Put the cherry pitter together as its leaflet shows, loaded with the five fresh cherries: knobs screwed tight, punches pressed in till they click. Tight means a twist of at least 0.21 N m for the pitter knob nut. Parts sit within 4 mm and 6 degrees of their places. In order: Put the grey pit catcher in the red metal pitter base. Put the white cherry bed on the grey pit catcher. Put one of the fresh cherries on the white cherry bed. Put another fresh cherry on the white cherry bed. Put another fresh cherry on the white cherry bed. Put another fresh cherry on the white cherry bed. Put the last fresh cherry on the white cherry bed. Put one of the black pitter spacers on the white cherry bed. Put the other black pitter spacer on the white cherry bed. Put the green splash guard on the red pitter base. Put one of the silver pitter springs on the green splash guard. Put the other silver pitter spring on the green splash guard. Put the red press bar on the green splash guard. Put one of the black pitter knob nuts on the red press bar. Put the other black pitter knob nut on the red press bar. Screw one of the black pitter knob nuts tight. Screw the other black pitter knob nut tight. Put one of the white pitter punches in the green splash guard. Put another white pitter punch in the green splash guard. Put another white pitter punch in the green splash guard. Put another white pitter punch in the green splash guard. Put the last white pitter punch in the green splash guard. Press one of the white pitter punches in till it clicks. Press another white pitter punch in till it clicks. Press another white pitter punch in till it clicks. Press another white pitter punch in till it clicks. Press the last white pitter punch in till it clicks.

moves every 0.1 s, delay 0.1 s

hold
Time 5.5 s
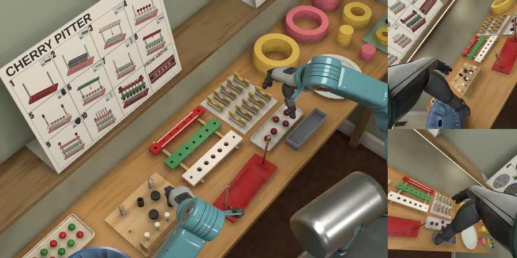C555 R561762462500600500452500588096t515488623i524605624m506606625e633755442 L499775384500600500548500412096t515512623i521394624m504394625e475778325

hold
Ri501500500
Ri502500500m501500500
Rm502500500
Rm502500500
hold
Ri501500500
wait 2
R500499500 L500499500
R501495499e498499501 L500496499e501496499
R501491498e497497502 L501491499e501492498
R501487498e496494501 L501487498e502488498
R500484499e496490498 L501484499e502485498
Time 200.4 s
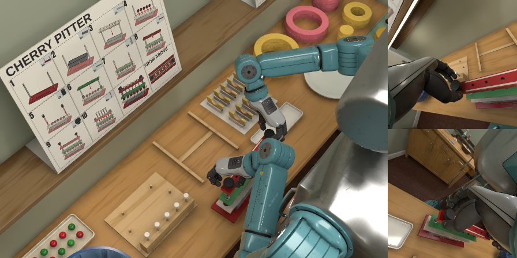C555 R559801462500600500562500421036t516521624i524572625m506572626e609741481 L528800421500600500598500479036t515479624i524428625m507427626e536772347

R500500500500502500500 L500501500500502500500
R500500500500503500500t500505500i500495500m500494500 L500501500500503500500i500505500m500506500
R500500500500504500500t500504500i500495500m500494500 L500500500500504500500t500501500i500505500m500506500
R500500500500507500500t500499500i500495500m500499499 L500500500500508500500i500505500m500506500
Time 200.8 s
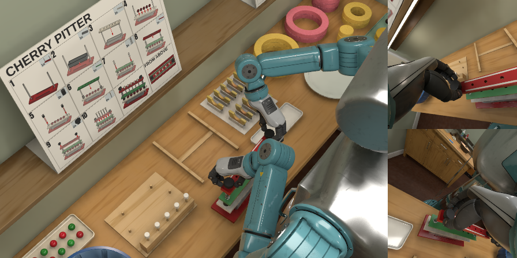C555 R559801462500600500560500420026t515526624i524568625m506567626e610741481 L528801422500600500597500476027t515475624i524433625m507433626e536772347

R500500500500516500500i500495500 L500501500500516500500i500505500m500501499
R500500500500526500500t501504499i499499499m500496498 L501501500500526500500t500497500i499501500m500503499
R500501500500539501500t501512497i498496498m500492498 L501500500500539500500t501490498i499504499m499505498
R500501500500549501500t502516496i498494498m500490497e543501504 L501500500500550500500t501486497i499506498m499507498e452487470
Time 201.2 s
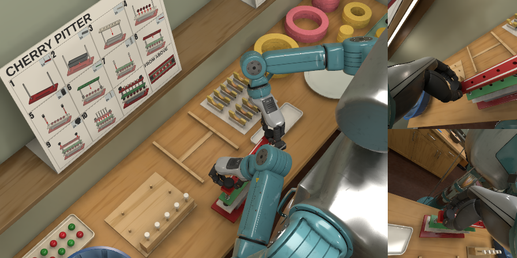C555 R559800462500600500540500408025t515525624i525564626m506566625e614742482 L528801421500600500589500455025t515476624i524436626m507436625e530771342

R500500501500555500500 L500500500500555499500
R500500501500556500500t501516496i499493498 L500500500500556499500t500487497i499507498m500508497
R500500501500556500500t501517496i499492498m499490497 L501500500500557499500t500485496i498508497
R500500501500556501500t501518495i499491497m499489496 L501500500500557499500t500483495i498509497m500509496
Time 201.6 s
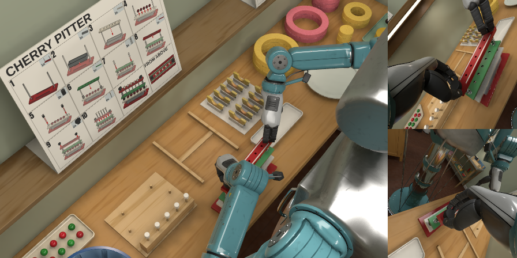C555 R559801462500600500466500406022t515527624i524564625m507565625e633742483 L528801422499600500534500406022t516474624i524436626m506437625e510764331

R500500501500555501500 L500500499500555499500
R500500500500553501500e535509481 L500500499500554499500
R500500500500553500500e528525469 L500500500499554499500t501485496
R500501500500554500500 L499500500499554499500
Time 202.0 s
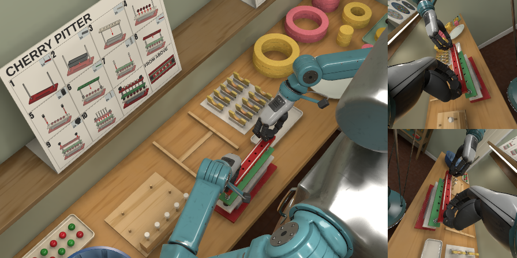C555 R559801462500600500409500458021t515528624i525564625m506564625e650742478 L528801421499600500455500411022t515473624i524436625m506437625e492749333

R500500500500555500500e510538455 L499500499500555500500
R500500500500555501500 L499500499500556500500
R500500501501556500500 L499500500499557500500
R500500501501556499500 L499500500499556500500
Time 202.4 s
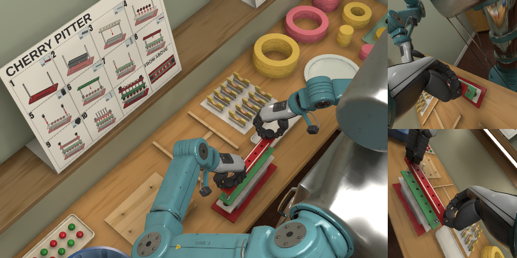C555 R559801462500600499406500534021t515528624i525564625m506564625e655757460 L528801421500600501405500469022t516473624i524436625m506437625e488741349

R500500500500546499500 L499499500500545500500
R501500500501531500500 L499499500500531500500
R501500500501516500500 L499499500500517501500
hold
